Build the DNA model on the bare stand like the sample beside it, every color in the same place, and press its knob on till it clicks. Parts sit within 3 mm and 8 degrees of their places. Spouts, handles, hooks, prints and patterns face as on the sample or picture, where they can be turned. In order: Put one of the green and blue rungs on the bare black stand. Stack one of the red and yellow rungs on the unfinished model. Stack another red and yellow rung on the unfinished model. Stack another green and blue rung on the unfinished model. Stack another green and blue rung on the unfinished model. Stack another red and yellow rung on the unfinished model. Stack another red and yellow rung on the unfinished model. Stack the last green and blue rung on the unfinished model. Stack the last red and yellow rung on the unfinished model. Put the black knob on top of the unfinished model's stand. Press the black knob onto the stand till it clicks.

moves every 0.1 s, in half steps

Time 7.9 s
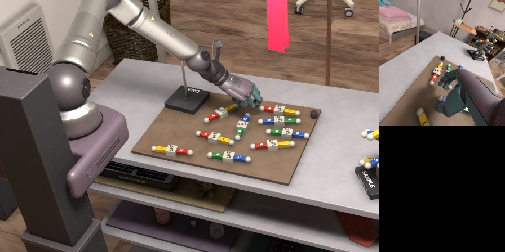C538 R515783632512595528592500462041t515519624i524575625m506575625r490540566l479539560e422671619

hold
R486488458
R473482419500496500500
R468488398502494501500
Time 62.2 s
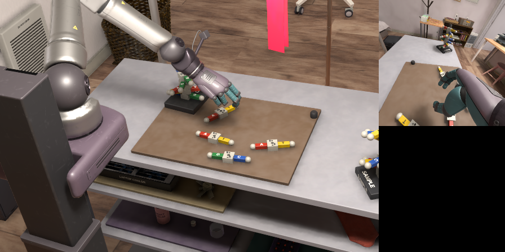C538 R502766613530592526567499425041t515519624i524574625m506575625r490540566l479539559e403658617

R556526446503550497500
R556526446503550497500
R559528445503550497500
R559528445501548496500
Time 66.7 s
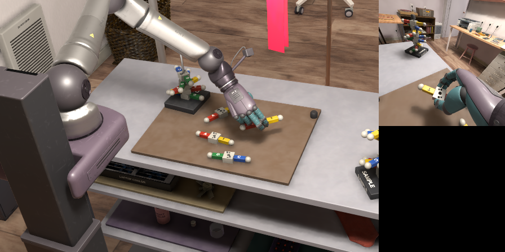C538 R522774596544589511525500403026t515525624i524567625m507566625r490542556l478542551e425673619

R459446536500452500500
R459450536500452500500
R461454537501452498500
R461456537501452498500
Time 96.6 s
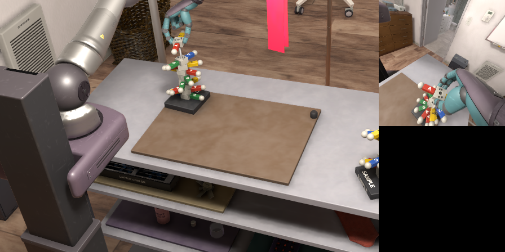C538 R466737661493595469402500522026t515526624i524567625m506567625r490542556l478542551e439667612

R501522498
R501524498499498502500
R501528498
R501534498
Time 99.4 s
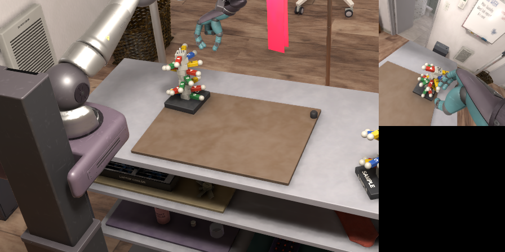C538 R492743654490599487417500556030t515526624i524571625m506571625r490540565l479539559e451664605

R604548456516546487500t500496501i500501501m500501501r500500501l500500501
R602548457516546487500i500501500
R600548456514546486500m500501500
R600548456513544483500
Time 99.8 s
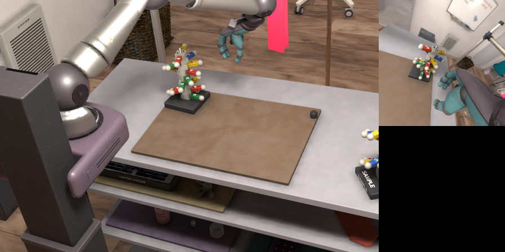C538 R509751648495600497435499576034t515523624i524572625m506572625r490540566l478539559e457665600

R598548455511544483500
R595548457511544483500
R596548455509544482500
R596548455509544482500
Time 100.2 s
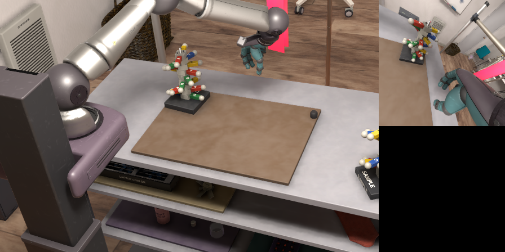C538 R526759641505600502456500590034t515523625i524572625m506572625r490540566l478539560e463667596

R597548453507544481500
R597550451507546481500e532522471
R600552450505546481500
R602552451504546478500
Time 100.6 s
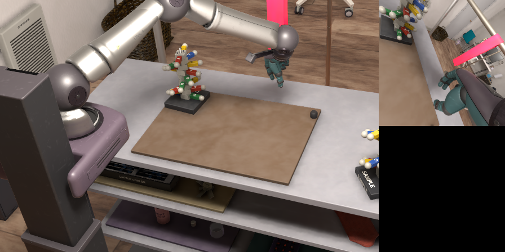C538 R543767634515599503480500598034t515523625i524572625m506572625r490540566l478539560e468671592

R603556449501544479500
R605560448501544479500
R600564450501540481500
R589566456500536483500
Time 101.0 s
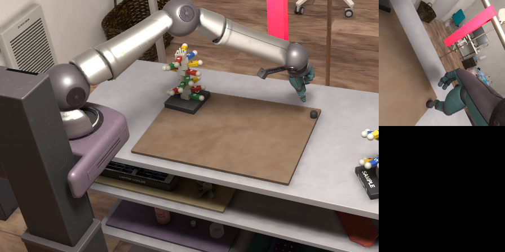C538 R560777625526597499504500600034t515523625i524572625m506572625r490540566l478539560e474680587

R562554470500526487500
R534534483501516492500
hold
hold
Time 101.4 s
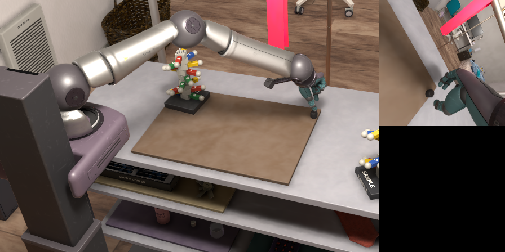C538 R567783622530595496514500599034t515523625i524572625m506572625r490540566l478539560e476687585

hold
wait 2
R497498501
R495498502
hold
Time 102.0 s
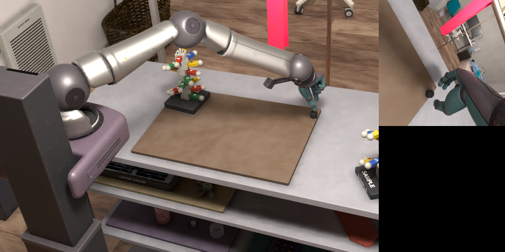C538 R567783622530595496514500599034t515523625i524572625m506572625r490540566l478539560e476687585

hold
hold
hold
R498518499
R499538497
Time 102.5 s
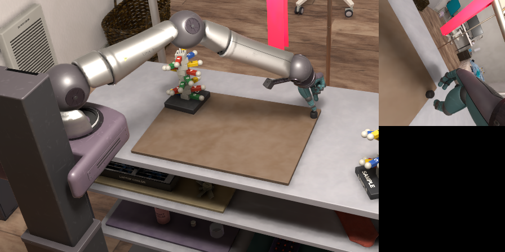C538 R567785623530595496514500599034t515523625i524572625m506572625r490540566l478539560e476688585

R497550497
R499546497t500506500i500496500m500495500
R496534499
R498522499t500506500m500495500
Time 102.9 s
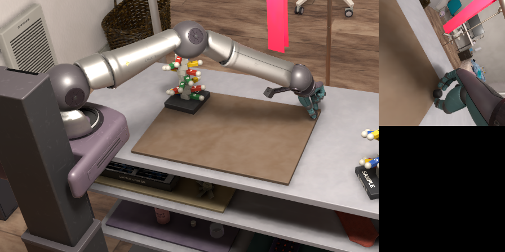C538 R567792622530595496514500599025t515527625i524568625m506567625r490540566l478539560e477694584

Rt500505500i500496500m500495500
Rt500504500i500496500m500495500
Rt500504500i500496500m500495500
R496500499t499500500i500496500m500501500
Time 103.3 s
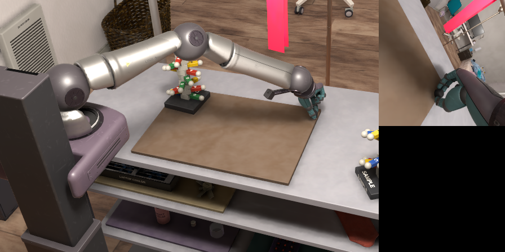C538 R567793623530595496514500599019t515530625i524564625m506564626r490540566l478539560e477696583

Ri500496500
Rt500502499i500501500m500498499
R494488500t501509498i500499500m500495499r500500499l501500499
R489468500t502515496i499496499m500492498r500500497l501500497
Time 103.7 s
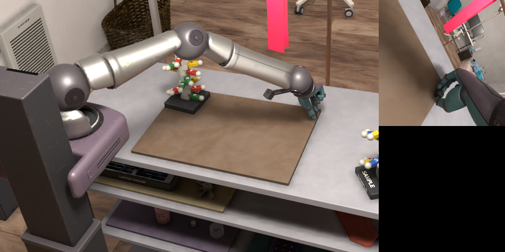C538 R566793622530595496514500599018t515531624i524564625m506564626r490540565l479539559e477695583

R475442510t502516495i499493498m500492497
R452420519r500500497
R427412530t501514496m500491497r500500497l500500498
R407412538498500499500i499493498l501500498
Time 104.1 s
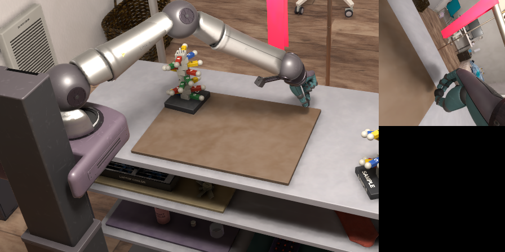C538 R559781626531595496514499599016t516532624i524563625m507564626r490540562l479539556e473682589

R391420545r500500497l501501498e429380546
R384428548r500500497l500501498
R379434549
R380436547r500501497l500500498
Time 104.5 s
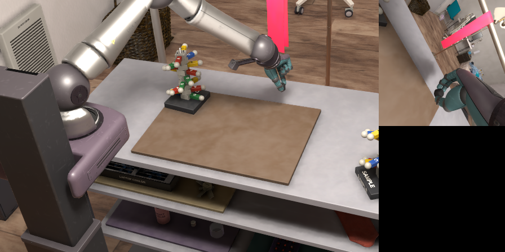C538 R540769634531595496514500599016t516532624i524563625m507563626r490540559l479540553e461662596

R380436547
R380436547l500501498
R381434545
R381434545r499501499
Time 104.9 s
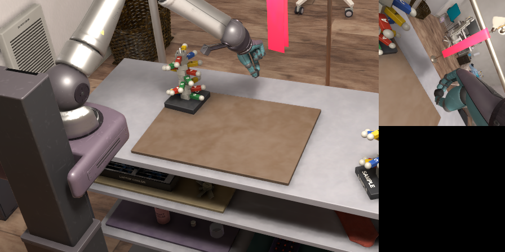C538 R521759642531595496513500599016t516532624i524563625m507563626r490541557l478541551e447648599

R381432543
R381432543
R382430541
R383430539
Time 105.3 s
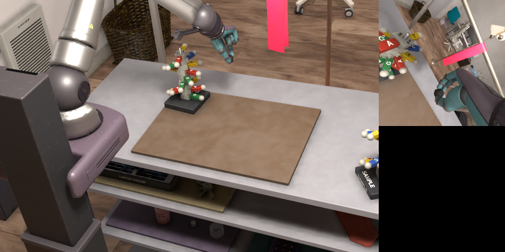C538 R502747649531595496514500599016t516532624i524563625m507563626r490542556l478541551e432635597

R383430539
R381432539
R380438541
R376446539
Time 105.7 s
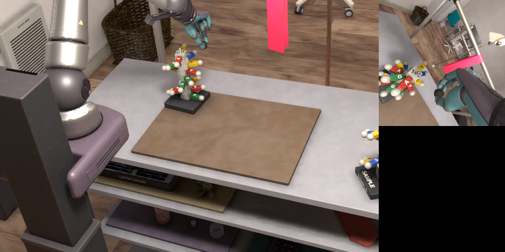C538 R482737656531595496513500599016t516532624i524563625m507563626r490542556l478541551e418626592

R384466536
R399496530
R428516520
R460518511
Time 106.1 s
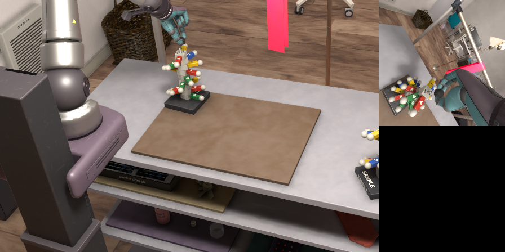C538 R466736661531595495514500599016t516532624i524563625m507563626r490542556l478541551e408623590

hold
hold
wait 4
R506500496i499494498m499491496r500501499
hold
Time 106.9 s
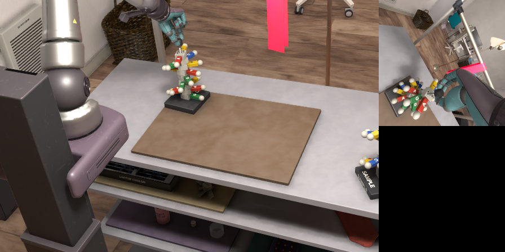C538 R465736661531595495514500599016t516532624i524563625m507563626r490542556l478541551e408623590

hold
hold
hold
R499506497501500503500
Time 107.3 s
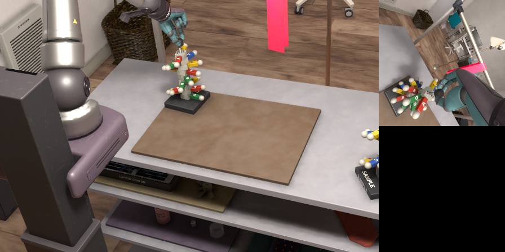C538 R466737661531595495513500599016t516532624i524563625m506563625r490543556l478541551e408623590

R499512497500500504500
R500518496
R501518496
R501518496
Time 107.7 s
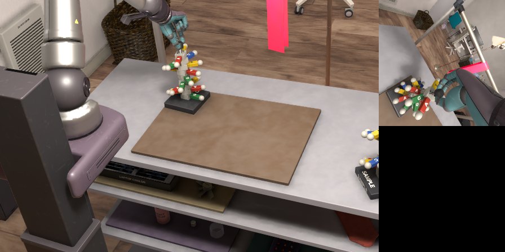C538 R466739661529596495514501599016t516532624i524563625m506563625r490543556l478541551e409624591

R501514496
R499510497
R501508498
hold
